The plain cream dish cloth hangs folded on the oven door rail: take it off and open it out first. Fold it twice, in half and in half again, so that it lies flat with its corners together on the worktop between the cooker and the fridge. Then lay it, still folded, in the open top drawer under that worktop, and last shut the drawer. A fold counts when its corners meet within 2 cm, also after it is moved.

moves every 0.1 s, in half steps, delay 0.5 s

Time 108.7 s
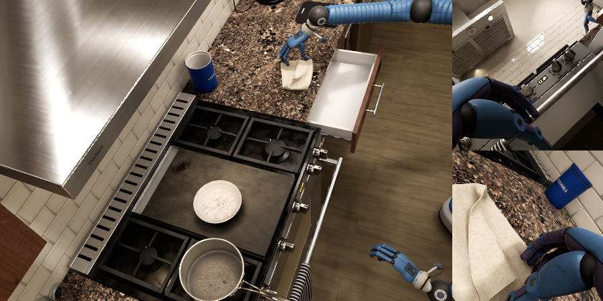C552 R529843629495600499402495483081t515491641i523587643m506587642r489588638e673815654 L580890403438556554543583463037t515484645i523433642m506433642r489432637e735839355

hold
Rt501500500
R502498498t500505503i500498500m500498500r501498500
R502474498t501510503i500501500m499500500
R504454494t501516506i500497500m500498500r500495500
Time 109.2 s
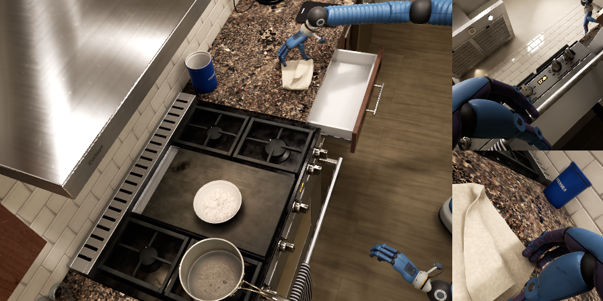C552 R528844629495600499401495484097t514482638i523594643m506594642r489595638e672816653 L580891403438556554543583463037t515484645i523433642m506433642r489432637e735839355

R507452488500502506500t501519505i499493500m500496500r500495500
R511462481501506512500t500498501i500500499m500499500r500499500
R517476473501510520500t500497496i500500499m500497500r500498500
R520486467501514524500t500499496i500498500m500495500r500495500
R522492461501514526500t500508498i500495500r500495500
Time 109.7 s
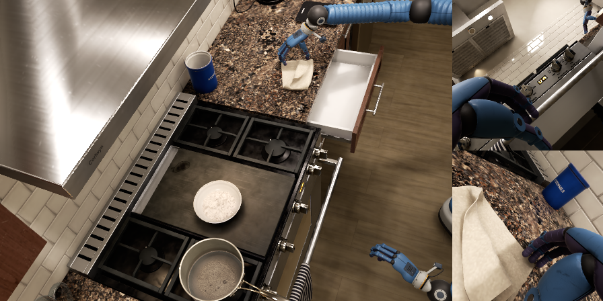C552 R528841629494600499401494484091t515487643i523594643m506594642r490593638e672815653 L580891403438556554543583463037t515484645i523433642m506433642r489432637e735840355

R522494459501514526500t500506500i500495500m500495500r500495500
R522496457499514526500t500503500i500495500m500495500r500495500
R520496459499514526500t500504501i500495500m500495500r500495500
R520498457501514526500t500505501i500495500m500495500r500495500e516536495
R522498457501516526500t500507501i500495500m500495500r500495500
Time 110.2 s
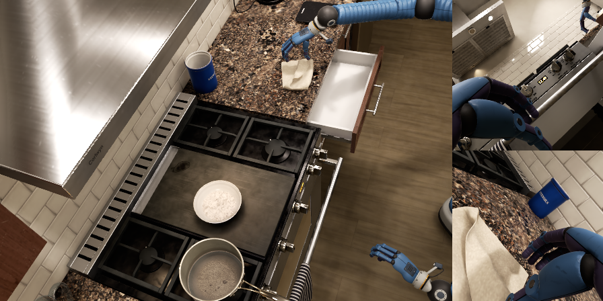C552 R530834622479598501402479492080t515493642i523589642m506588642r490586638e678814658 L580890403438556554543583463037t515484645i523433642m506433642r489432637e735839355

R522496459501516526500t500504500i500495500m500495500r500495500
R520496459501514524500t500504500i500495500m500495500r500495500
R520498457501514524500t500505501i500495500m500495500r500495500
R520498457503516526500t499505500i500495500m500495500r500495500
R520498459503516526500t499505500i500495500m500495500r500495500
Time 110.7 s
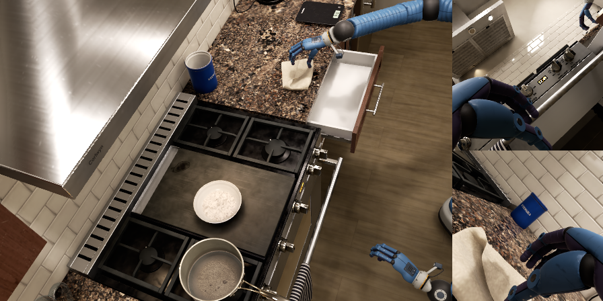C552 R534834611456590506410456505064t515501643i523581642m506580642r490579638e686820662 L580890403438556554543583463037t515484645i523433642m506433642r489432637e735839355

R516498465501512522500t500505500i500496500m500495500e504560458
R511496479501506512500t500504500i500496500
Rt500505501
R502496500t500501500i501500500
Ri500499500
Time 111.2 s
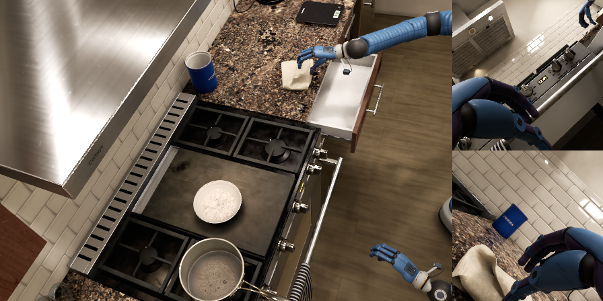C552 R537833602440578514423438515049t515509644i523573642m506572642r490571638e690837655 L580890403438556554543583463037t515484645i523433642m506433642r489432637e735840355

Ri500499500 L502498500
R502494498
R486494491
R467492480
R457494476
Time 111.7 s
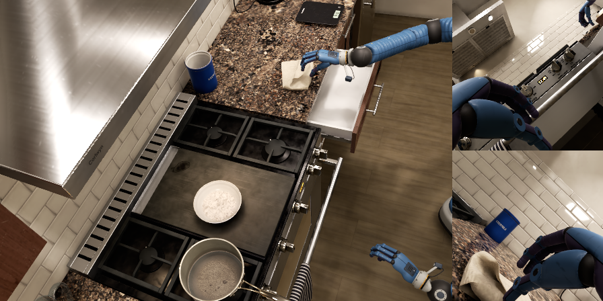C552 R539833597433572518430431519037t515516645i523569642m506568642r490568638e691845650 L580890403438556554543583463037t515484645i523433642m506433642r489432637e735839355

R457494478
R461500486e468506466
R468506496e475504473
R474510501e483504479
R478510505500500502500e487504483
R485504513
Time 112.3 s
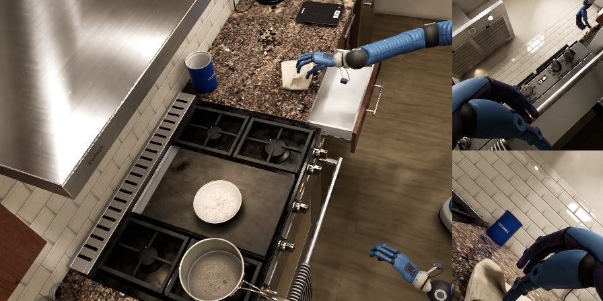C552 R533833594433572518430431519037t515516644i523567642m506568642r490568638e685846644 L580891403438556554543583463037t515484645i523433642m506433642r489432637e735840355

R495502520
R505498524
R511496523
R515494523
R517496521
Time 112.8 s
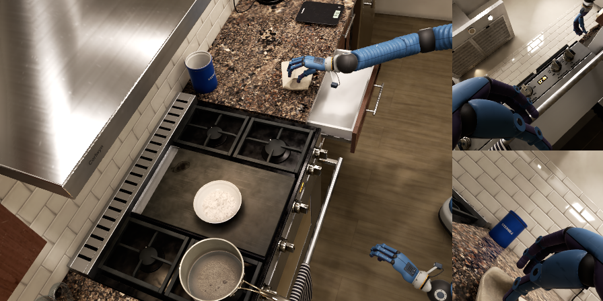C552 R523835593433572518431431519037t515516644i523567642m506568642r490568638e679847638 L580890403438556554543583463037t515484645i523433642m506433642r489432637e735839355

R517496521
R517496523
R517496525
R517496525
R517494527
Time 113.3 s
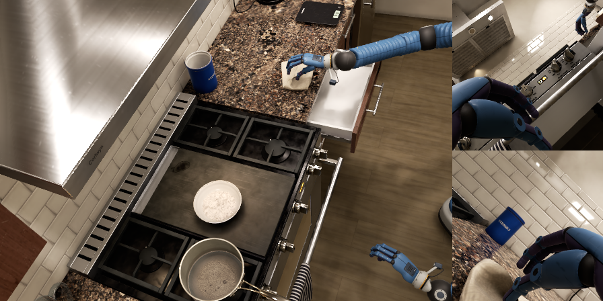C552 R524836599433572518431430519037t515516644i523567642m506568642r490568638e682846642 L580891403438556554543583463037t515484645i523433642m506433642r489432637e735840355

R518494529e513486521
R517496527
R517494527
R515496525
R515494525
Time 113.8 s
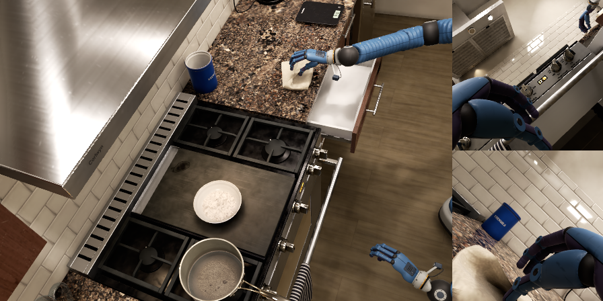C552 R527837605433572518431430519037t515516644i523567642m506568642r490568638e687844648 L580891403438556554543583463037t515484645i523433642m506433642r489432637e735840355

R515494521
R513494517
R513496515
R513494517
R509494512
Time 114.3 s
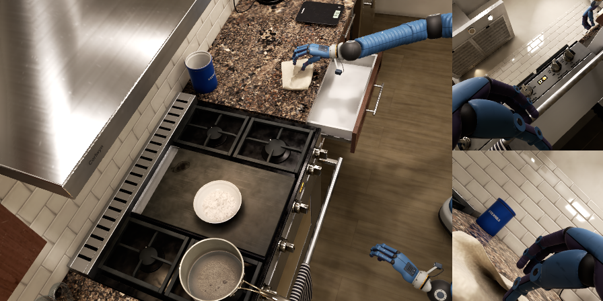C552 R531836613433572518431430519037t515516644i523567642m506568642r490568638e692841654 L580891403438556554543583463037t515484645i523433642m506433642r489432637e735840355

hold
hold
hold
hold
R508476498e494488504
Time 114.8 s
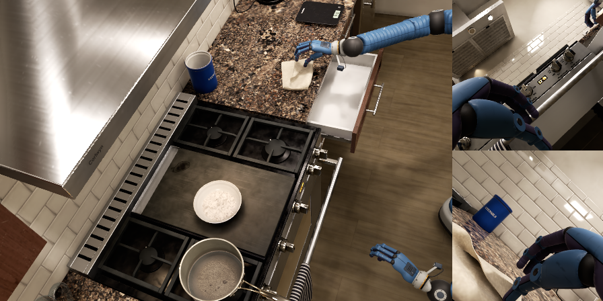C552 R535836619433572518431430519037t515516644i523567642m506568642r490568638e696839658 L580891403438556554543583463037t515484645i523433642m506433642r489432637e735840355

R512458495e493478510
R508454492500500496500
R501464486498500492500t500499500i500501500m500501500r500501500
R489476481495498482500
R479488473494496470500
R475492471494496466500t500499500
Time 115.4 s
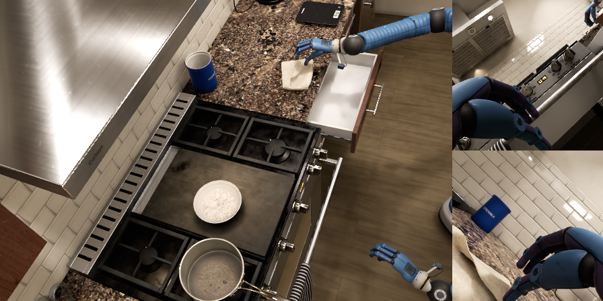C552 R535834619433572518431430519037t515516644i523567642m506568642r490568638e697837659 L580891403438556554543583463037t515484645i523433642m506433642r489432637e735840355

R472494469492496466500t500499500i500501500m500501500r500501500
R472496467490496466500
R472496467492496466500t500499500i500501500
R472498467492496464500
R470498465492496464500t500499500i500501500m500501500r500501500
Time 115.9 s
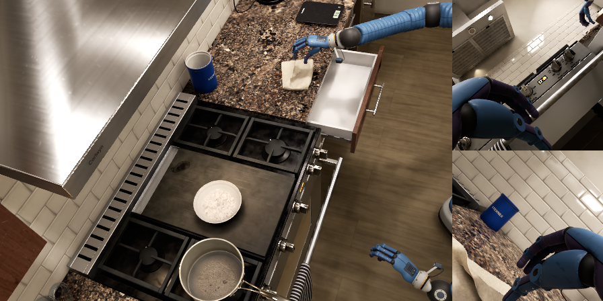C552 R533829615443581515422441520039t515515644i523568642m506568642r490569638e689829659 L580891403438556554543583463037t515484645i523433642m506433642r489432637e735840355

R470496465492496466500
R470498467492496466500t500499500i500501500m500501500
R470500467492496466500
R474498469494496470500
R485496481497496482500
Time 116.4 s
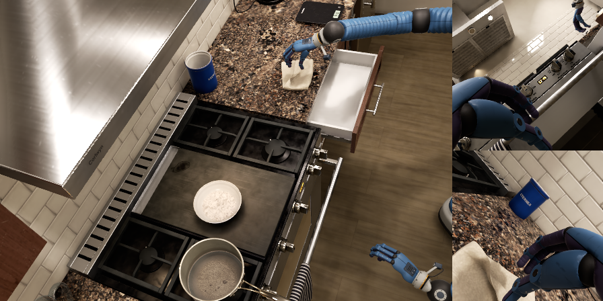C552 R526830605475597506405474520041t515513644i523569642m506569642r490570638e671824647 L580891403438556554543583463037t515484645i523433642m506433642r489432637e735840355

hold
hold
hold
hold
hold
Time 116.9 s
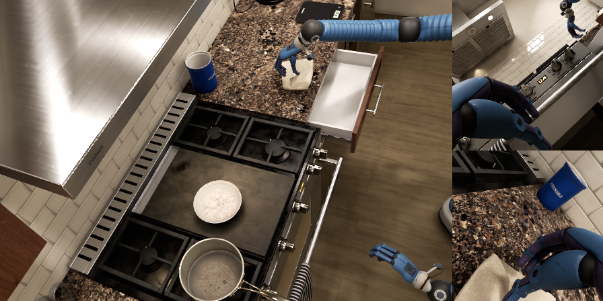C552 R520831597503600499402503517043t515512644i523570642m506570642r490571638e653819628 L580891403438556554543583463037t515484645i523433642m506433642r489432637e735840355

R502496496
hold
hold
hold
R500514500500502498500
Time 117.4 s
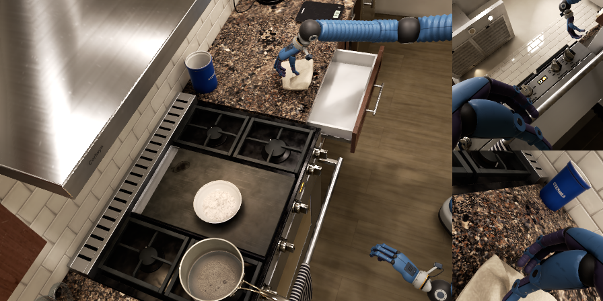C552 R519831596506600499401506516043t515512644i523570642m506571642r490571638e651818626 L580891403438556554543583463037t515484645i523433642m506433642r489432637e735840355

R496534500500504498500
R494540502500504498500
R494530506500504498500t500502500i500499500m500498500r500498500
R497516512t500503501m500499500
R499504516t501508501i500496499m500498499r500497500
R499498520500500500500t500502500i500498500m500497500
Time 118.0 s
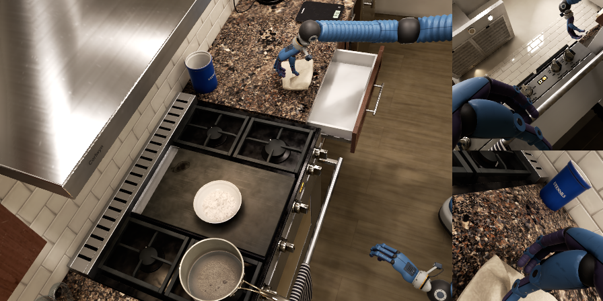C552 R519833596506600499402506517043t515512644i523570642m506571642r490571638e651819626 L580890403438556554543583463037t515484645i523433642m506433642r489432637e735840355

R499498522m500499500r500496500e496490500
R503496522t500506500i500496499m500497499r500495500
R507494522500500500500t500502500i500498500m500498500r500498500
R511496519i500500501m500499500r500498500
R511496519t500505500i500497500m500498500r500497500
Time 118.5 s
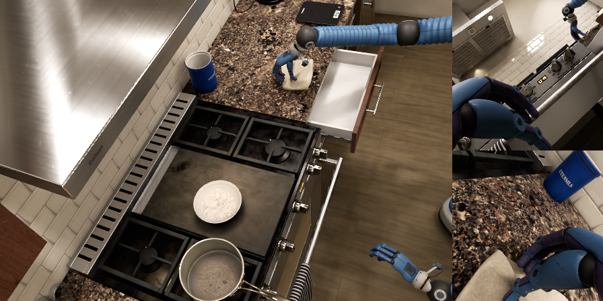C552 R517841598508600499402508519040t515515645i523570642m506569642r490569638e651820624 L580891403438556554543583463037t515484645i523433642m506433642r489432637e735840355

R511496519t500500499i500498500m500498500r500500499
R511494519500500498500t500502500m500499500r500499500
R511494521t500507500i500496499m500497500r500497500
R511494521t500499500i500499500m500499500r499500500
R511496519i500499501m500499501r500501500
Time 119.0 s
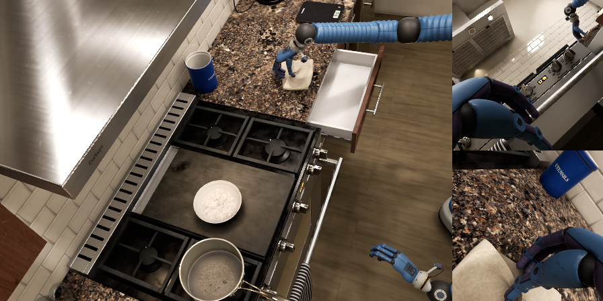C552 R517841605508600499402509519031t515520645i523566642m506566642r490564638e653819628 L580891403438556554543583463037t515484645i523433642m506433642r489432637e735839355

R511496519t500496500
R509496522m500499500
R509494522
R509494522
R509494522
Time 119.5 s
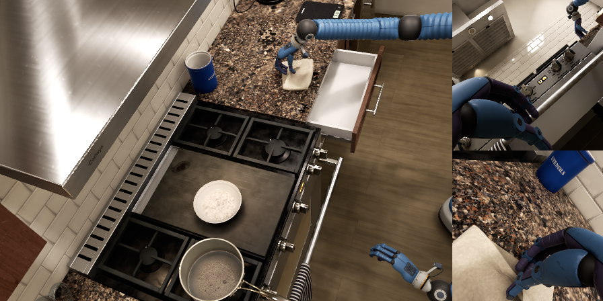C552 R520841611509600498402509519021t515525645i523561641m506562642r490561637e655819631 L580891403438556554543583463037t515484645i523433642m506433642r489432637e735839355

R509496518
R509496516500500498500
R509496516
R507494516
R507494514
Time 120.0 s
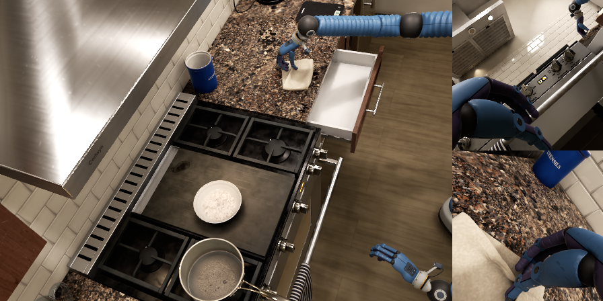C552 R522841617509600498402509519025t515521645i523562643m506562642r490563638e657818635 L580891403438556554543583463037t515484645i523433642m506433642r489432637e735840355

R507494514
hold
hold
hold
hold
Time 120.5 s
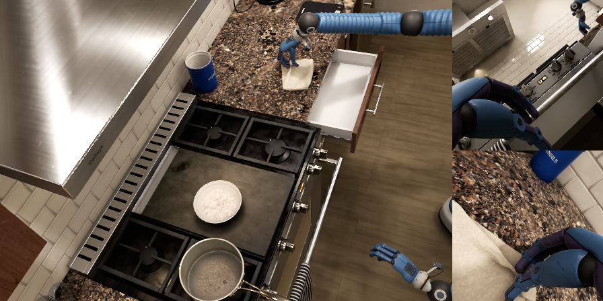C552 R523841621510599498402510519025t515521645i523562643m506562642r490563638e659818637 L580891403438556554543583463037t515484645i523433642m506433642r489432637e735840355

R497496488
R493496478
R493494472
R493494474t500501500i500498500m500499500r500498500
R493494482t500502500i500497499r500495500
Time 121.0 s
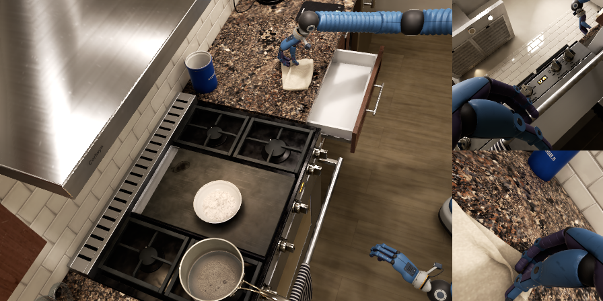C552 R524841623510599498402510519025t515521645i523562643m506562642r490563638e659818638 L580891403438556554543583463037t515484645i523433642m506433642r489432637e735840355

R493494490498500498500t500508500i499495498m500498499r500494500
R496496496498500496500t500502500i500497500m500498500r500498500
R498496498500500496500t500503500i500497501m500496501r500498500
R498494500500500496500t500502500i501497501m500496501r500498500
R498494504500500496500t500503499i500497500m500495500r500497500
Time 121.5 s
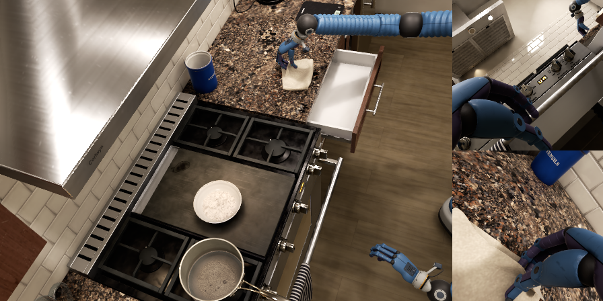C552 R521841618510599498402511519024t515522645i523561643m506561642r490561638e657818634 L580891403438556554543583463037t515484645i523433642m506433642r489432637e735840355

R498496506500500496500t500504500i500497499m500499499r500495500
R500494508t500499500i500499500m500499500r500499500
R503494510t500501500m500499500
R505494512t500500499
R507496514t500501500
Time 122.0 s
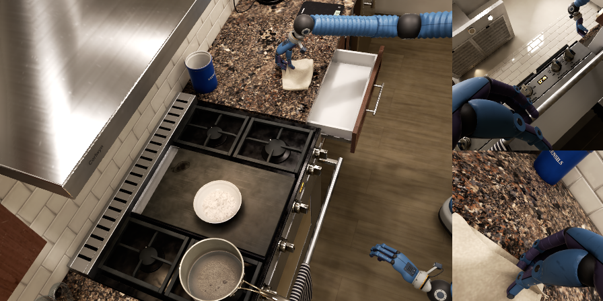C552 R519841618514599497403514519013t515527645i523555642m506556643r490556638e654817631 L580891403438556554543583463037t515484645i523433642m506433642r489432637e735840355

R507496514
R505494514
R505494514
R507494514
R507494514
